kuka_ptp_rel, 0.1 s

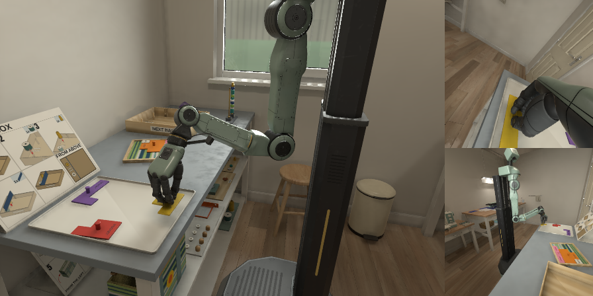R joints -29 -7 122 27 -89 -42, 364 275 71, 0 0 -100, 23 97 0, 4, tips 20 42 148, 31 64 150, 9 66 150, -13 50 68. Torso joints 681. Base. Camera -6 951 551, 26 -89 -38, -96 -29 2

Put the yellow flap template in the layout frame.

PTP_REL {A1 0.51, A2 -0.03, A3 0.11, A4 0.11, A5 -0.17, A6 -0.18}
GRIP(0.0)
SET_ring({ring_x 0.0, ring_y 0.9, ring_z -0.3})
